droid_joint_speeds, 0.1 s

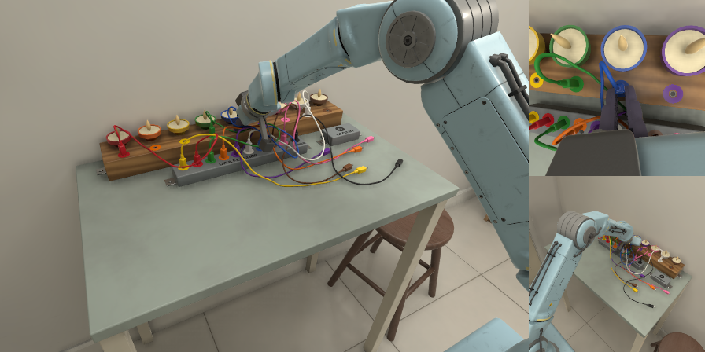R joints -12 43 -3 82 14 19 -25, 763 135 858, 62 16 -77, 26 -96 1, 11. Torso joints 373. Base. Camera 91 419 1244, 71 -38 -60, -45 -89 2

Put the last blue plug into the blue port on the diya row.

[0.00, 0.02, -0.01, -0.02, -0.01, 0.02, 0.00, 0.65, 0.000, 0.000, 0.000, 0.00]
